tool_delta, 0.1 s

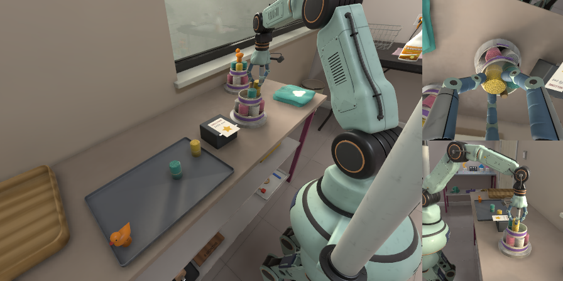R 215 389 908, 1 100 -1, -88 0 -48, 34, tips 0 -21 146, 24 12 146, -24 12 146. Base. Camera 595, -3 64 77, 100 5 0

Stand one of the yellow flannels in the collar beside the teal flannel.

R500500517500500500485t500510496i490493496m509493496
